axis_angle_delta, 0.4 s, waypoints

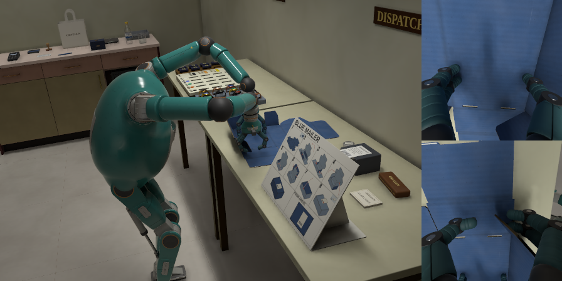R 483 -182 26, 0 -1 -100, -100 2 0, 47, tips 0 -32 129, 12 31 130, -12 33 131. L 527 37 19, 1 -11 -99, -100 1 -1, 110, tips 0 64 145, 12 -63 147, -12 -62 146. Base. Camera 137 -1888 879, 9 91 -41, 99 -13 -9

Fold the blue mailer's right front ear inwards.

right position: 3.9 5.4 1.7; rotation: 1.00 -0.07 0.02 5.6; gripper: 4.6; thumb: 0.0 -0.1 0.0; index: 0.0 0.0 0.0; middle: 0.0 -0.3 -0.1
left position: -0.1 0.1 -0.9; rotation: -0.12 0.90 -0.42 0.5; gripper: 11.0; thumb: 0.0 0.0 0.0; index: 0.0 0.0 0.0; middle: 0.0 -0.1 0.1
base: 0.1 0.0 0.0
